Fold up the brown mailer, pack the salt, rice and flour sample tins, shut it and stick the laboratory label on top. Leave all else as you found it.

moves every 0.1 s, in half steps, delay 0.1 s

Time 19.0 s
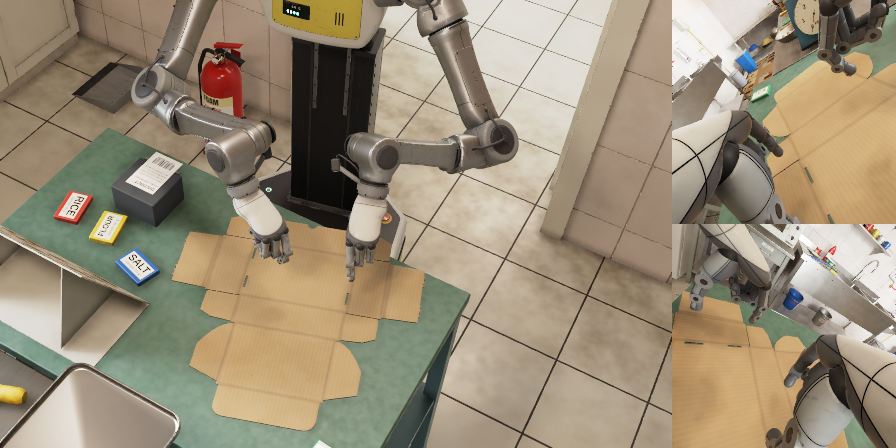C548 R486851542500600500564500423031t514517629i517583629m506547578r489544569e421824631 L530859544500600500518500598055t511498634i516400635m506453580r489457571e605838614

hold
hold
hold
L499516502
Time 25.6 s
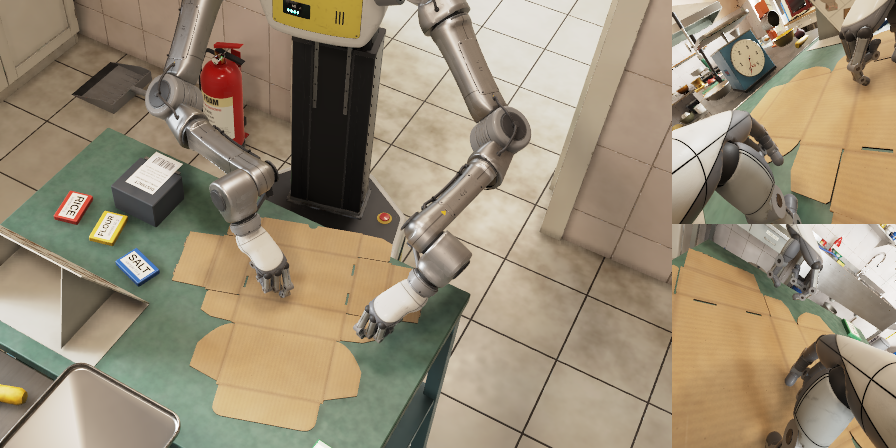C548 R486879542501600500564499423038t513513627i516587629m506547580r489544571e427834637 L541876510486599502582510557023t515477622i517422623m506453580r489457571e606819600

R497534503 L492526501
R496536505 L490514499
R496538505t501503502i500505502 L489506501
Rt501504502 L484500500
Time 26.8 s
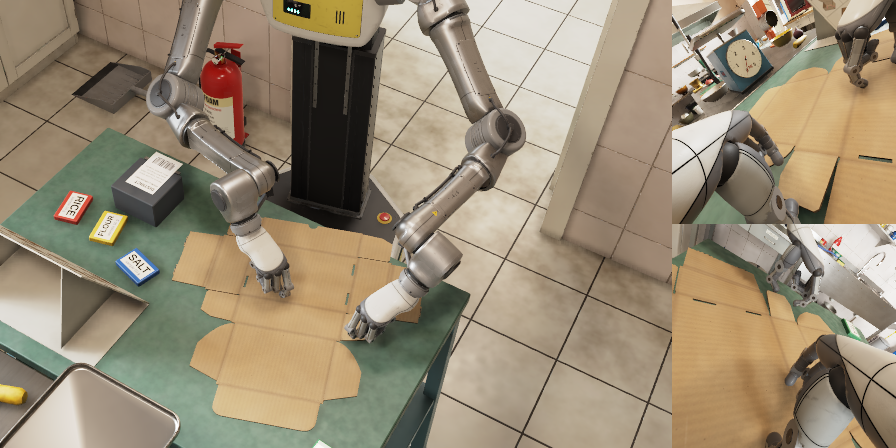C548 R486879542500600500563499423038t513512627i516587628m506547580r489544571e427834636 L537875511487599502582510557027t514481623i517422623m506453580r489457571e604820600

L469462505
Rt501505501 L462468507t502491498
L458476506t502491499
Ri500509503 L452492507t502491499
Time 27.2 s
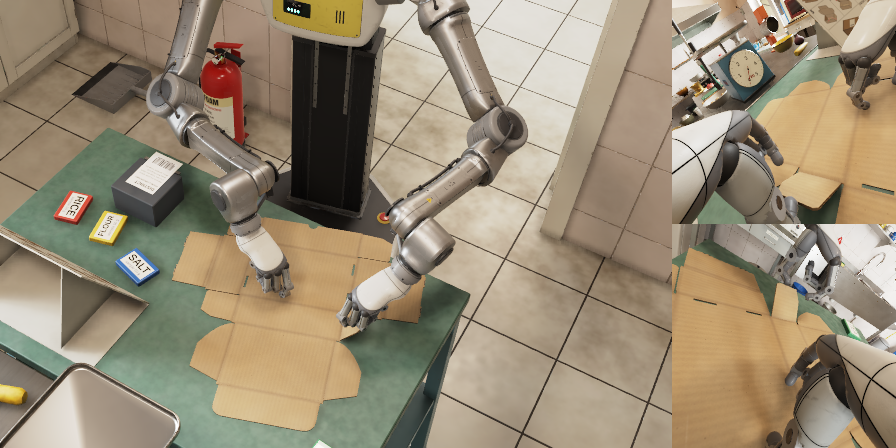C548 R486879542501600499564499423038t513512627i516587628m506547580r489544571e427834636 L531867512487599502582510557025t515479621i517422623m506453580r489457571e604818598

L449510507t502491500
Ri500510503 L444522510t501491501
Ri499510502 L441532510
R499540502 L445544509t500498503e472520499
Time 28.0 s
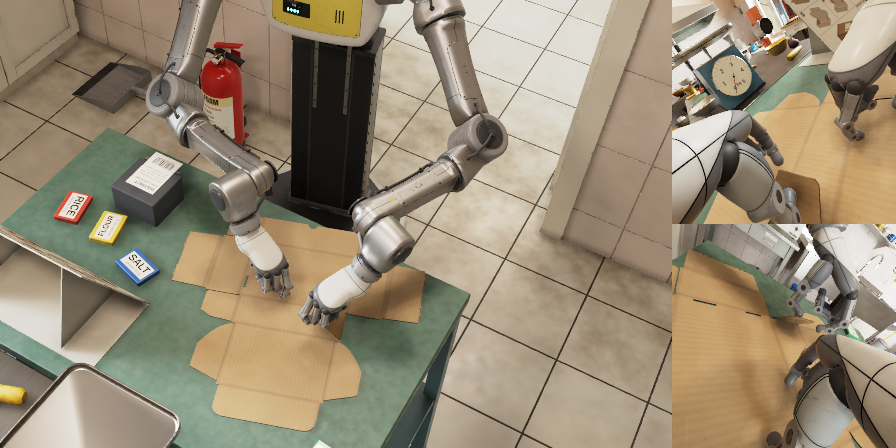C548 R486879542501600499564498423038t513512626i516587629m506547580r489544571e427834637 L512871516487599503582510557018t516471623i517422623m506453580r489457571e594821596

R497538503i499511502 L476524503t499505501
L483522501
Ri499511502 L492518501
L496510499t500502499
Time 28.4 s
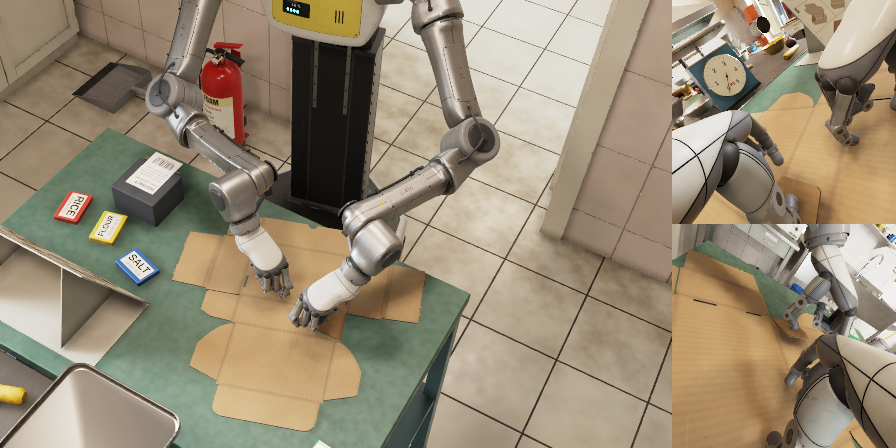C548 R486879542502600499564498423038t513513626i516587629m506547580r489544571e427834637 L508876517486599502582510557023t515476624i517422623m506453580r489457571e590824596

hold
Ri499512502 Lt500501499
L498498499
L498478499t500499499
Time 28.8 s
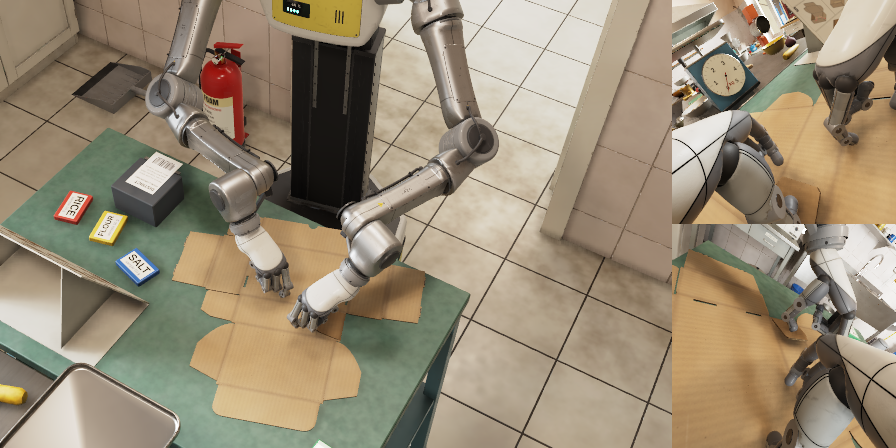C548 R486879542502600499564498423038t513513626i516587629m506547580r489544571e427834637 L508876517486599502582510557024t515478623i517422623m506453580r489457571e590824597

L501454498
L509430505
Ri499513501 L520422520t500499500
L540436542
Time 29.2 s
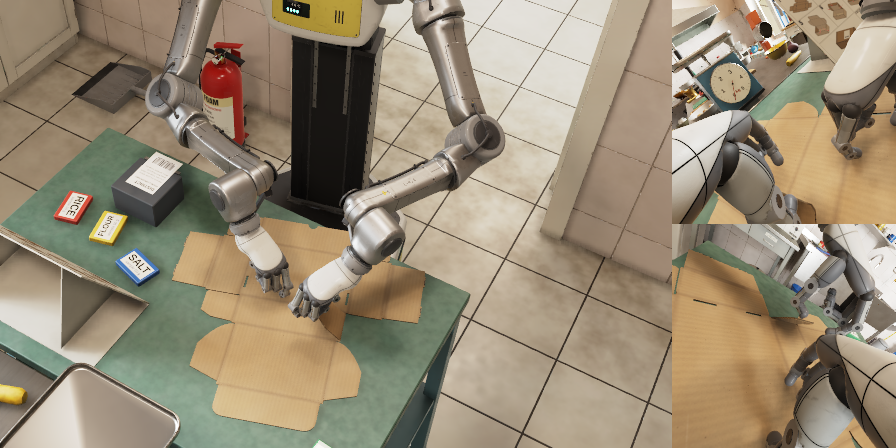C548 R486879542502600499564498423038t513513626i516587629m506547580r489544571e427834637 L509865518486599502582510557023t515477622i517422623m506453580r489457571e593822596

L562460563
L573476575
Ri498513502 L574482579
L573496578
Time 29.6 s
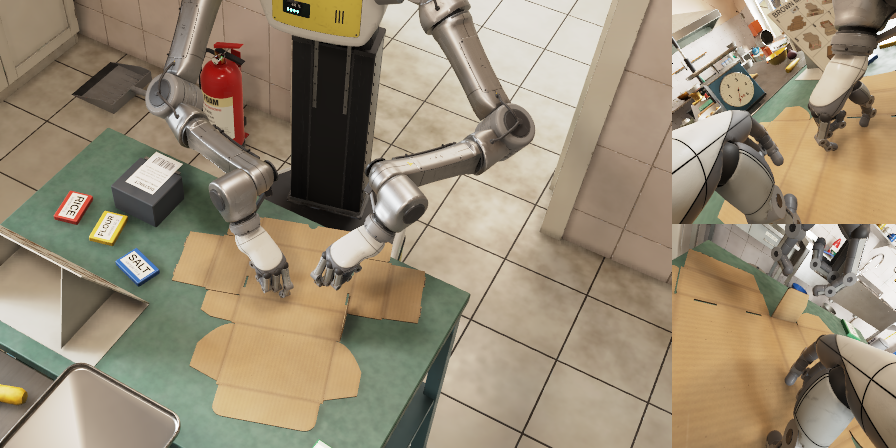C548 R486879542501600499564498423038t513513626i516588629m506547580r489544571e427834637 L521856531486599501581511557023t515476622i517422623m506453580r489457571e609819602

L574512579
Rt501505502 L571530577
L570540575
L568544574
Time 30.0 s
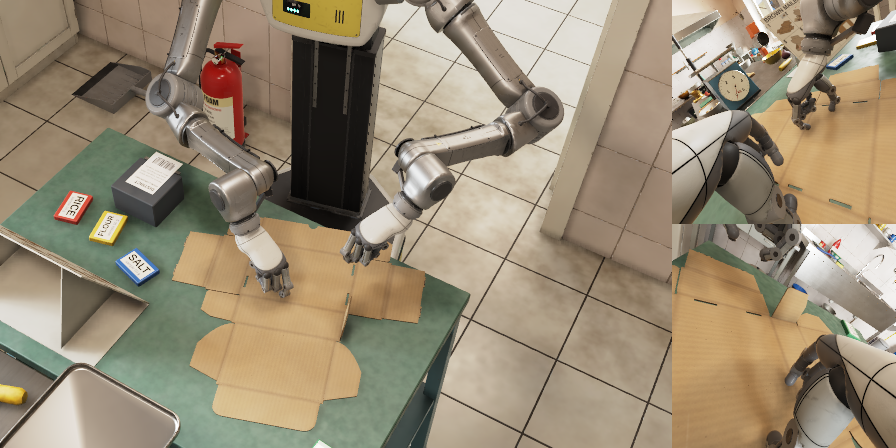C548 R486879542501600499564498423038t513513627i516588629m506547580r489544571e427834637 L535859547486599501582511557023t515476622i517422623m506453580r489457571e627818615

L565542572
Rt501504501 L556540564
Ri498514501 L545540552
L530542533
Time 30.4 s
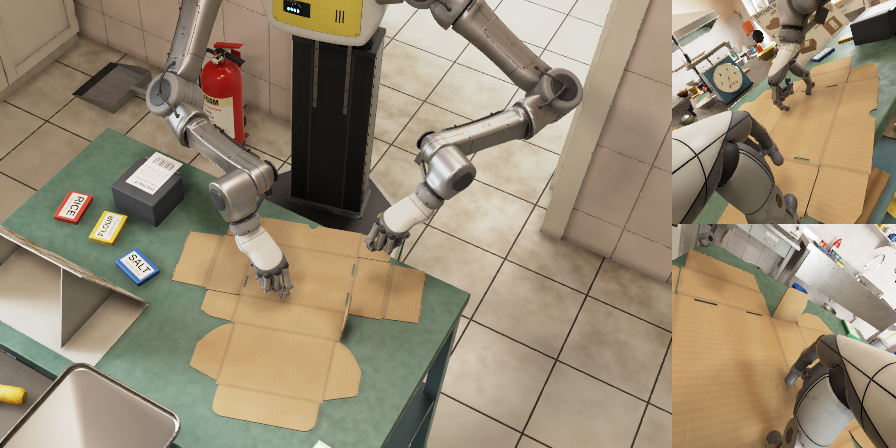C548 R486879542501600499564499423038t513513627i516588629m506547580r489544571e427834637 L548867561486599501582511557023t515476622i517422623m506453580r489457571e640817631

Rt500503501 L515546516
L503548505
L494548500
Ri499514501 L490540499
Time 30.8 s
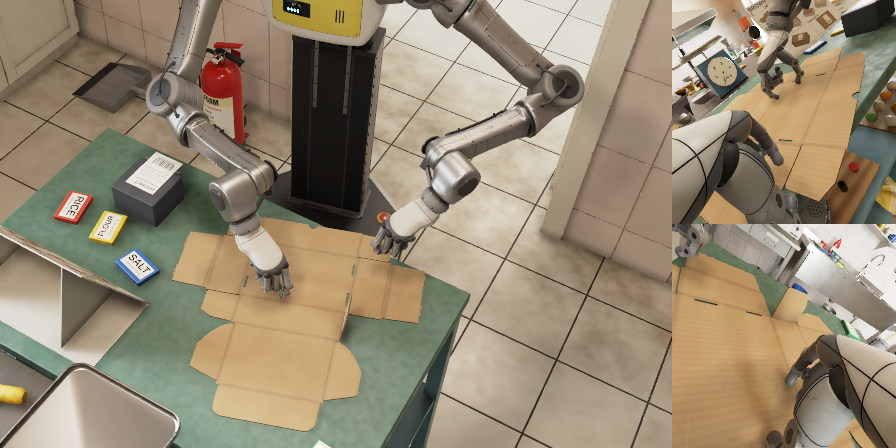C548 R486879542501600499564498423038t513513627i516588629m506547580r489544571e427834637 L551876565486599502582510557023t515476622i517422623m506453580r489457571e642819637

L493530499
L491516498
L489506501
L484500500
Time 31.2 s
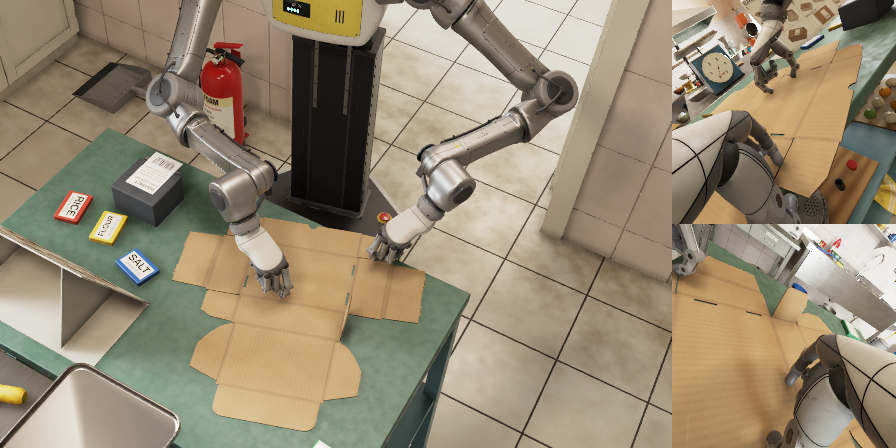C548 R486879542501600499564498423038t513513627i516588629m506547580r489544571e427834637 L549881565486599502582510557023t515476622i517422623m506453580r489457571e640823637

Ri498515501 L483500501
hold
L492500501
L494490500t501496500
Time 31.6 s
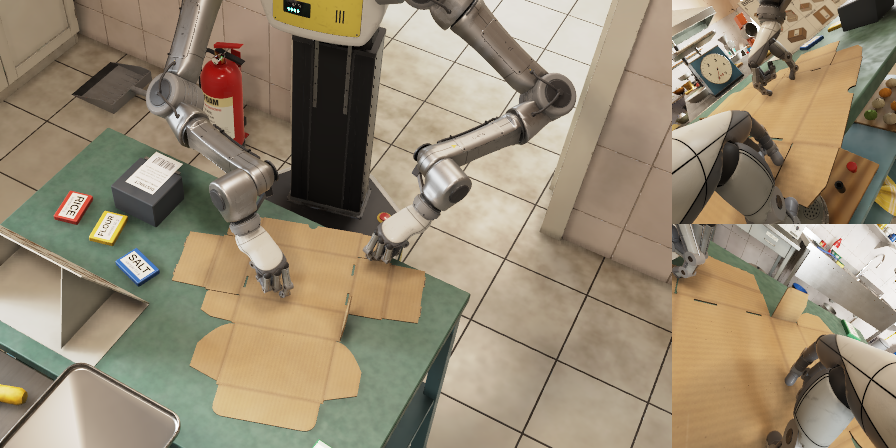C548 R486879542501600499564499423038t513513627i516588629m506547580r489544571e427834637 L548880566487599502582510557026t515479622i517422623m506453580r489457571e639824637

L492478501t501495500
L489468501
Ri499516501 L485464503t501493499
L482464503
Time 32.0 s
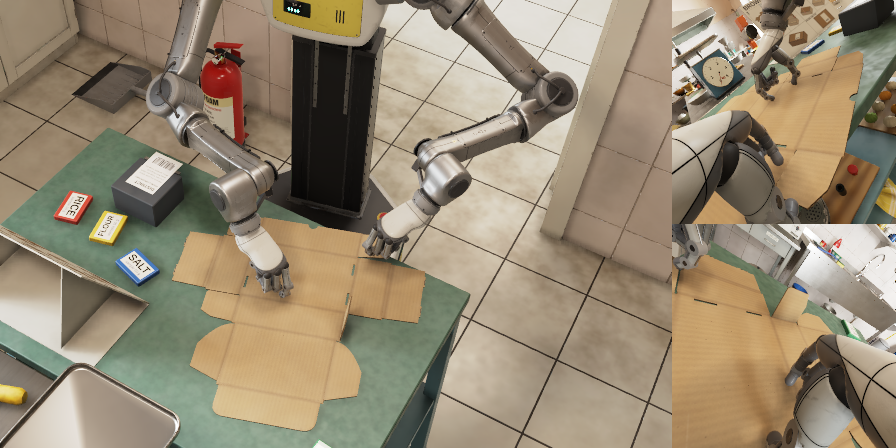C548 R486879542501600499564499423038t513513627i516588629m506547580r489544571e427834637 L547876566487599502582510557026t515480623i517422623m506453580r489457571e640823636

L479472503t502492498
L483484501t502491498
hold
Ri498516501 Lt502490499
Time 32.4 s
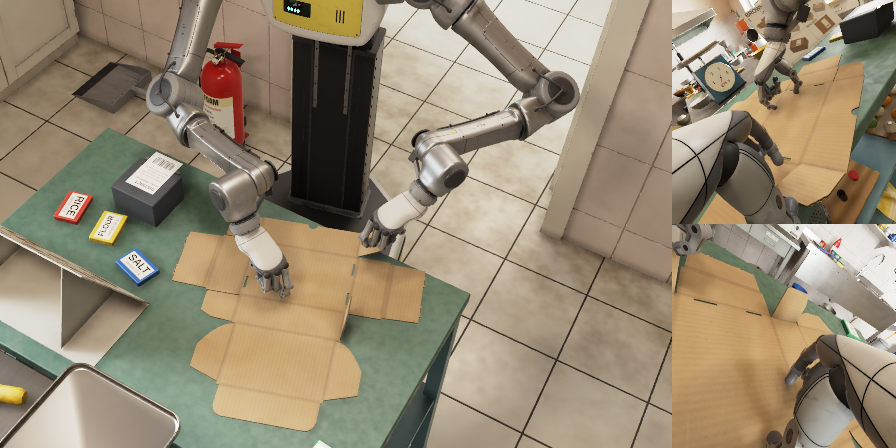C548 R486879542501600499564499423038t513513627i516588629m506547580r489544571e427834637 L545870566487599502582510556025t515479622i517422623m506453580r489457571e639821634

hold
L497506500t502490499
Ri498517501 L510508501t502490499
L523514504499498502500t502490499
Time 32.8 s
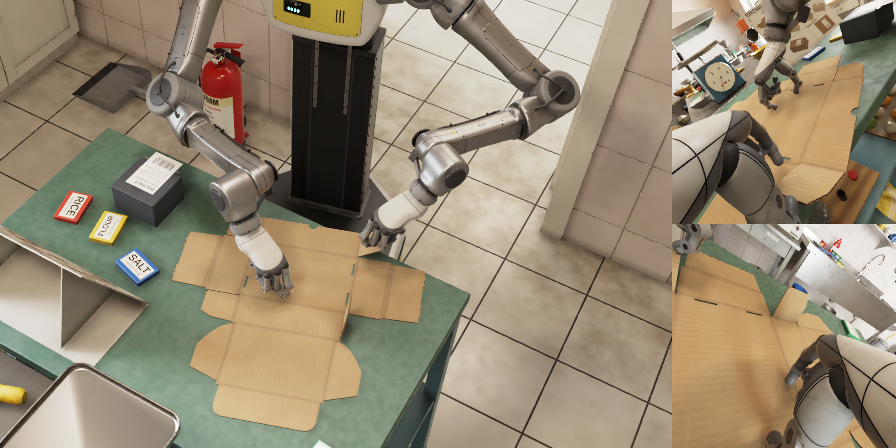C548 R486879542501600499564499423038t513513627i516588629m506547580r489544571e427834637 L545870567487599502582510556023t515477622i517422623m506453580r489457571e640821634

L528522511492494503500
L527530518485490503500t500501501
Rt500502501 L524532521480486504500t499506501
L520534520480486504500t499507501
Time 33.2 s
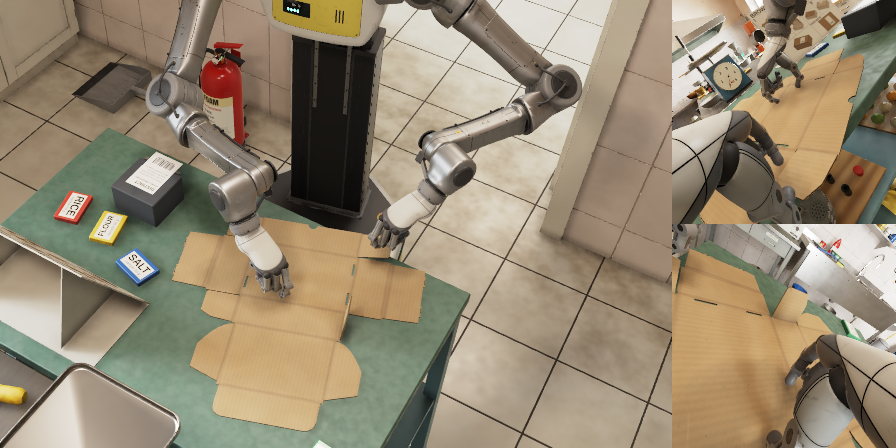C548 R486879542501600499564498423038t513514627i516588629m506547580r489544571e427834637 L550875569485599495579515559016t516470621i517422623m506453580r489457571e643822642

L509528511487488502500
L494522500496488499500
L481512492498486499500t500501500
L471506491500486500500
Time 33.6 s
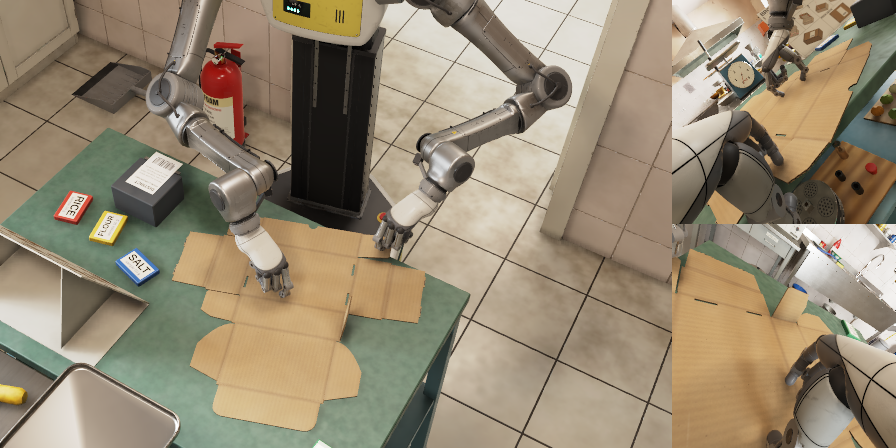C548 R486879542501600499564498423038t513514626i516588629m506547580r489544571e427834637 L551879571484598486573521565022t515475622i517422623m506453580r489457571e641832653

L466500497500486500500
L463498503500486500500
L456498512500488500500
L448502518501490498500
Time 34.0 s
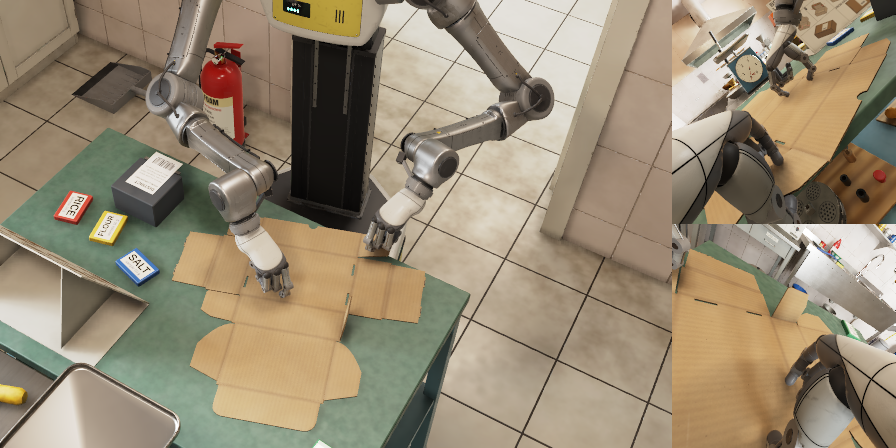C548 R486879542501600499564498423038t513514626i516588629m506547580r489544571e427834637 L545879571486598484566521572023t515477622i517422623m506453580r489457571e633842655

L441502520
L435502518500498500500
L431500512
L431496507
